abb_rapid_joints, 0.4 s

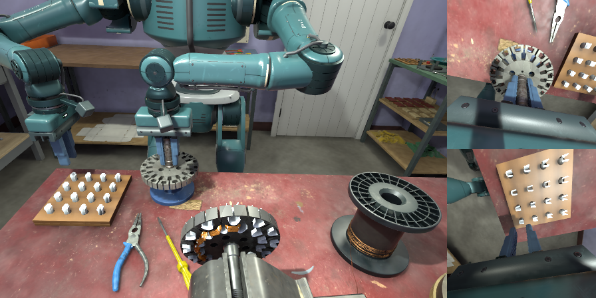R joints 42 65 -58 124 -113 90 -37, 352 -273 86, 0 -1 -100, 100 1 0, 20. L joints 72 10 -90 100 -108 91 -90, 362 -33 96, 0 2 -100, 0 -100 -2, 17. Torso joints 391. Base. Camera 844 77 432, -85 3 -53, 0 100 4
T_ROB_R: MoveAbsJ [42.3,64.7,-58.4,123.6,-112.8,89.8,-37.3], vmax, fine, tool0;
T_ROB_R: g_MoveTo 20.2;
T_ROB_L: MoveAbsJ [72.3,10.1,-90.4,100.2,-107.6,90.7,-89.9], vmax, fine, tool0;
T_ROB_L: g_MoveTo 17.0;
Set_torso [391.0];
Set_base [0.0,0.0,0.0];

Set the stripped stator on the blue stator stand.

T_ROB_R: MoveAbsJ [42.2,64.8,-58.4,123.5,-112.8,89.7,-37.4], vmax, fine, tool0;
T_ROB_L: MoveAbsJ [71.6,10.0,-91.1,99.7,-108.4,89.7,-90.1], vmax, fine, tool0;
T_ROB_L: g_MoveTo 0.0;
Set_base [-0.1,0.1,0.0];
